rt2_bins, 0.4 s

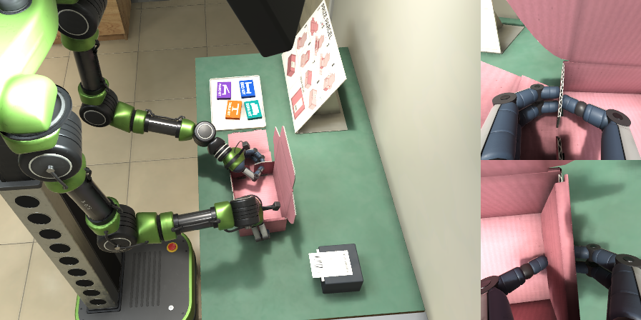R 522 -110 15, 28 -5 -96, 6 -100 7, 27, tips 0 -26 128, 12 18 129, -12 18 129. L 545 109 40, 85 1 -53, 1 -100 0, 0, tips 0 6 127, 12 -8 129, -12 -8 131. Base. Camera 448 -878 1434, 1 59 -80, 100 -6 -3

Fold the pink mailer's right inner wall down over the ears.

0 128 126 126 184 130 144 255 128 135 125 128 122 126 128 122 126 128 128 128 128 128 128 255 128 128 128 128 128 128 128 128 128 128 128 128
